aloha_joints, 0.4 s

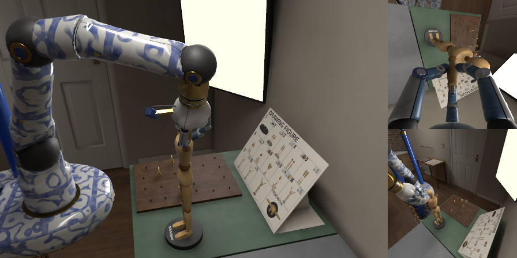R joints 57 20 36 87 14 88 -84, 454 -109 429, 0 47 -88, 49 77 41, 14, tips 0 -15 146, 14 8 146, -13 8 147. Torso joints 588. Base. Camera 334 -773 828, 18 85 -49, 98 -21 -2
[0.999, 0.341, 0.627, 1.512, 0.252, 1.542, -1.467, 0.10, 0.000, -0.015, 0.146, 0.014, 0.008, 0.146, -0.013, 0.008, 0.147, 0.588, 0.000, 0.000, 0.000]

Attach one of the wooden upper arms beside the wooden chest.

[0.996, 0.339, 0.627, 1.536, 0.254, 1.518, -1.469, 0.00, 0.000, -0.006, 0.142, 0.001, 0.003, 0.140, 0.000, 0.000, 0.139, 0.588, 0.000, 0.000, 0.000]
